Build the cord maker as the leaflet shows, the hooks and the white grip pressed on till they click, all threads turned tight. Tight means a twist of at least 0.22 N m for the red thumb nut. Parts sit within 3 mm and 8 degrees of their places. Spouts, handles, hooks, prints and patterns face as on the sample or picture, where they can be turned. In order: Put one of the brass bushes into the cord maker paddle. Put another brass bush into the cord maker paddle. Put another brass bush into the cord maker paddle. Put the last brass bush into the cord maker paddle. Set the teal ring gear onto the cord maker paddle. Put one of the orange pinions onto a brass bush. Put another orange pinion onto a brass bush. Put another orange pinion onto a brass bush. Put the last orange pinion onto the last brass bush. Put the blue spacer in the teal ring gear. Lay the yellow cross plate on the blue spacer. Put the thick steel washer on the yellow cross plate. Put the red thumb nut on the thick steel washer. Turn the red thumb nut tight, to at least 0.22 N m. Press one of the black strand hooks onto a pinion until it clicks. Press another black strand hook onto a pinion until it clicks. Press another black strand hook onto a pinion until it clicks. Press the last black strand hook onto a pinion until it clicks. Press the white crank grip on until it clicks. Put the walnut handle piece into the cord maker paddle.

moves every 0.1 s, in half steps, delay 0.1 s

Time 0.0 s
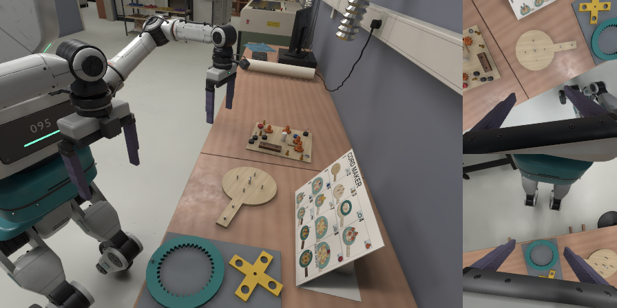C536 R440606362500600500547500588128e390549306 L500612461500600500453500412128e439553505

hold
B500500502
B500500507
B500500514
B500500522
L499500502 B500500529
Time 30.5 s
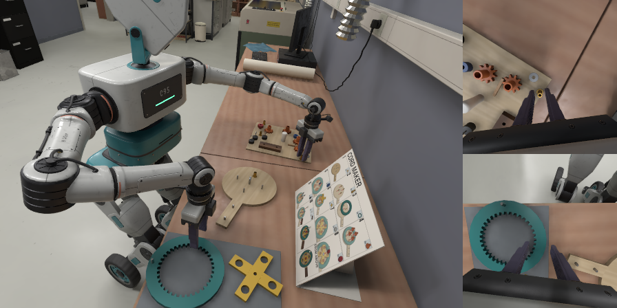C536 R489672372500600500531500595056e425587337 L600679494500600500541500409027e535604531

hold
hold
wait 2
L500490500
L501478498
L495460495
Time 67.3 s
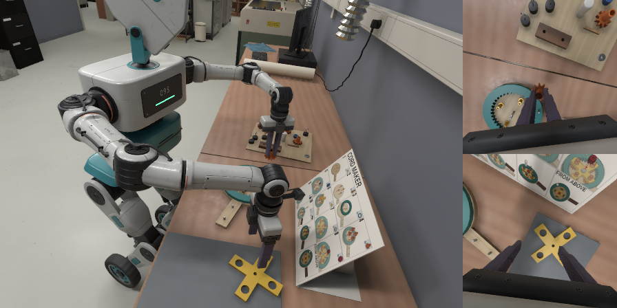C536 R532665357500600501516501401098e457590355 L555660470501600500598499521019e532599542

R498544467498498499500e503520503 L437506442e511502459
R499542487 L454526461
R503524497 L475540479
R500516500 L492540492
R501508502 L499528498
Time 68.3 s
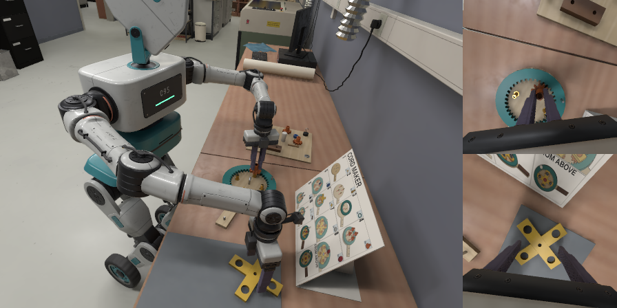C536 R531675348500600500518500402098e458595356 L540669457500600500598500521019e535603532

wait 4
L500502500
L499506498500502500500
L499508498500512500500
L500508500500526500500
L500506500500542500500
L500506500500554500500
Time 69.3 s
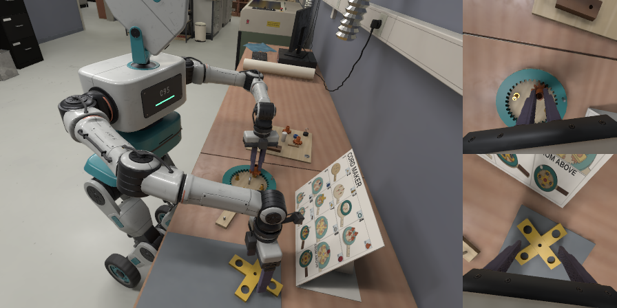C536 R531675348500600500518500402098e458595356 L540670456500600500599500511019e535603532

L500508500500560500500
L500508500500556500500
L500506500500536500500
hold
hold
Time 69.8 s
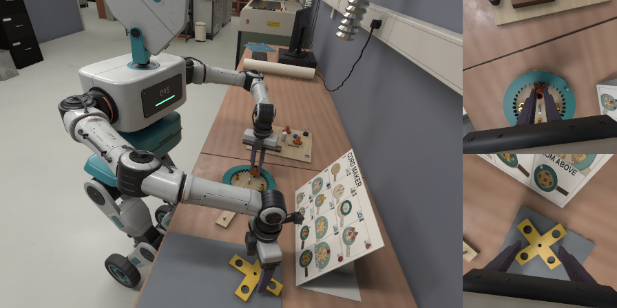C536 R531675348500600500518500402098e458595356 L540671456500600500595500467019e535603532

hold
L499504502
L499510502
L500514500
L500512500500502500500
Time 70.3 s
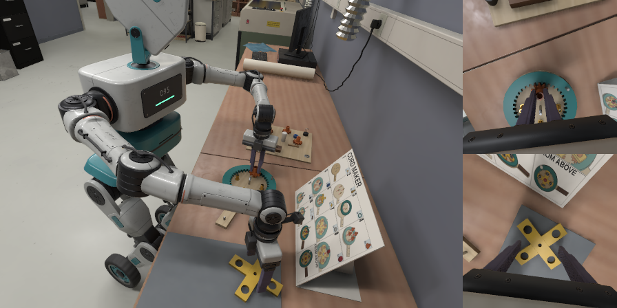C536 R531675348500600500518500402098e458595356 L540672457500600500594500465019e534603532

L500510500
hold
hold
hold
L499510502502490501500
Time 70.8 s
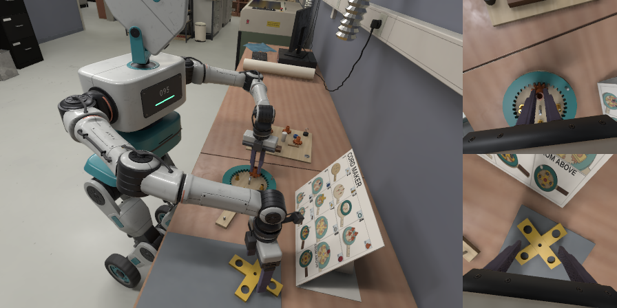C536 R531675348500600500518500402098e458595356 L540672456501600499593499464019e534604532

L499508502502486501500
L501508502502504501500
L501508502499522502500
L498502499499506502500
L498498499500482500500
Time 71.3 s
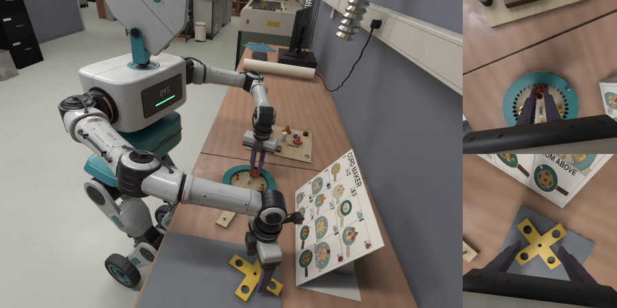C536 R531675348500600500518500402098e458595356 L540674457500600500592500461019e534604532

L499498498501496498500
L501500498500520500500
L500500500500512500500
L500500500500492500500
hold
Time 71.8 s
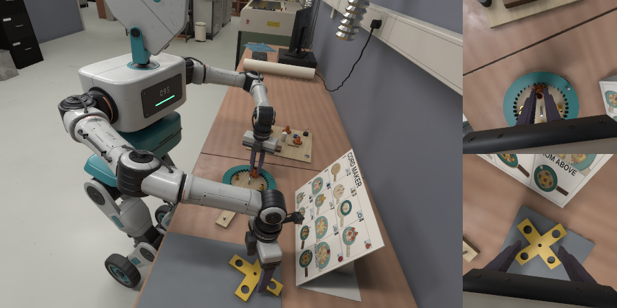C536 R531675348500600500518500402098e458595356 L540674457500600500592500462019e534604531

L500500500500496500500
hold
hold
L500504500
L500508500
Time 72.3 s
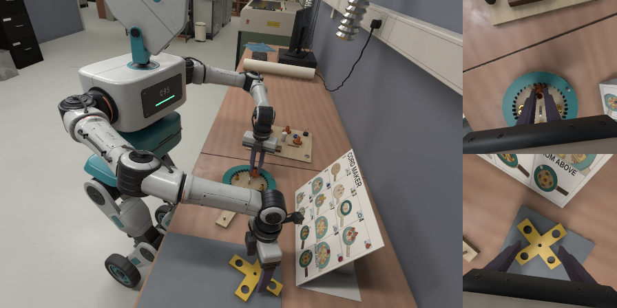C536 R531675348500600500518500402098e458595356 L540674457500600500594500465019e534604531

L500508500
L500506500500500500510
hold
hold
hold
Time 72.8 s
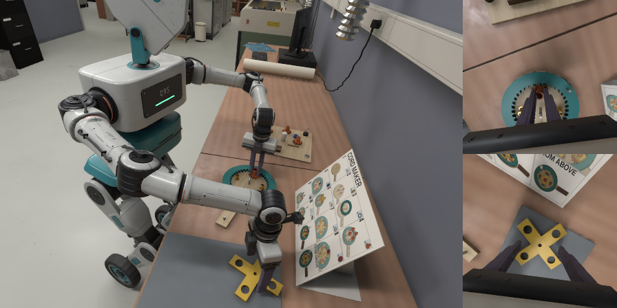C536 R531675348500600500518500402098e458595356 L540675457500600500594500465019e534605531

hold
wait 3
L500494500
L500486500
L502474501
L501464502500500500506
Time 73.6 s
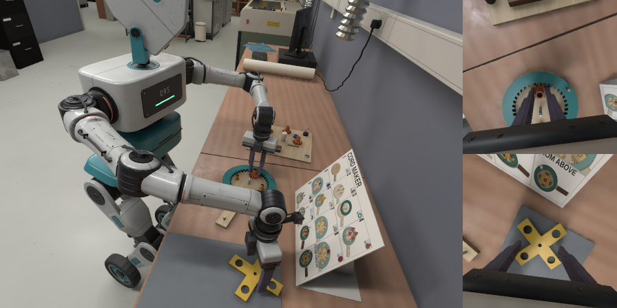C536 R531675348500600500518500402098e458595356 L540673457500600500594500465029e534604531

L503450513500502500500
L508446531
L517460560500502500500
L524480589e477484579
L531492603500504500500e468486593
